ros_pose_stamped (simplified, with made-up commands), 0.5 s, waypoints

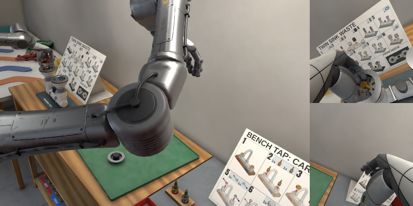R 668 -141 489, 0 0 -100, 100 0 0, 104, tips 9 -10 133, 25 112 135, 7 113 135, -11 113 131. L 404 746 194, -1 -1 -100, -92 -39 1, 23, tips 15 -31 134, 25 -70 135, 7 -70 135, -11 -43 71. Base. Camera 239 -785 843, 42 75 -51, 88 -46 5
right_pose: {position: {x: 0.6676, y: -0.1411, z: 0.4889}, orientation: {x: -0.707, y: -0.707, z: 0.002, w: 0.001}}
right_gripper: {position: 0.1037}
right_thumb: {thumb_x: 0.0088, thumb_y: -0.0100, thumb_z: 0.1331}
right_index: {index_x: 0.0249, index_y: 0.1122, index_z: 0.1349}
right_middle: {middle_x: 0.0065, middle_y: 0.1127, middle_z: 0.1353}
right_ring: {ring_x: -0.0114, ring_y: 0.1131, ring_z: 0.1314}
left_pose: {position: {x: 0.4036, y: 0.7462, z: 0.1935}, orientation: {x: 0.832, y: -0.554, z: 0.000, w: 0.007}}
left_gripper: {position: 0.0226}
left_thumb: {thumb_x: 0.0153, thumb_y: -0.0310, thumb_z: 0.1342}
left_index: {index_x: 0.0253, index_y: -0.0697, index_z: 0.1353}
left_middle: {middle_x: 0.0069, middle_y: -0.0699, middle_z: 0.1355}
left_ring: {ring_x: -0.0106, ring_y: -0.0435, ring_z: 0.0708}
base: {forward: 0.0000, left: 0.0000, turn_left: 0.000}

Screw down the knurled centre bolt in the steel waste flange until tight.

right_pose: {position: {x: 0.6677, y: -0.1402, z: 0.4893}, orientation: {x: -0.707, y: -0.707, z: 0.001, w: 0.001}}
left_pose: {position: {x: 0.4057, y: 0.7469, z: 0.1914}, orientation: {x: 0.993, y: -0.117, z: 0.002, w: 0.000}}
left_gripper: {position: 0.0187}
left_thumb: {thumb_x: 0.0163, thumb_y: -0.0340, thumb_z: 0.1342}
left_index: {index_x: 0.0253, index_y: -0.0667, index_z: 0.1353}
left_middle: {middle_x: 0.0069, middle_y: -0.0658, middle_z: 0.1354}
left_ring: {ring_x: -0.0106, ring_y: -0.0431, ring_z: 0.0717}
base: {forward: -0.0001, left: 0.0001, turn_left: 0.000}
